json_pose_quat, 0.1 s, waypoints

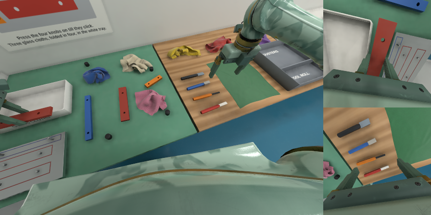R 457 -340 942, 0 0 -100, 0 -100 0, 110. L 401 474 914, 1 -1 -100, -99 -15 -1, 38. Base. Head -10 62. Camera 159 -11 1283, 46 -8 -88, -17 -99 0
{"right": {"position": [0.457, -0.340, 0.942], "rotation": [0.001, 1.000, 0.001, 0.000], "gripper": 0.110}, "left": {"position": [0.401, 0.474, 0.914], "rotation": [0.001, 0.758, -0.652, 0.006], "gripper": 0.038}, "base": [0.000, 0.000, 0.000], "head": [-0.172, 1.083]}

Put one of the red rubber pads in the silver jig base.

{"right": {"position": [0.457, -0.340, 0.941], "rotation": [0.001, 1.000, 0.000, 0.000]}, "left": {"position": [0.372, 0.494, 0.903], "gripper": 0.030}, "head": [-0.168, 1.082]}
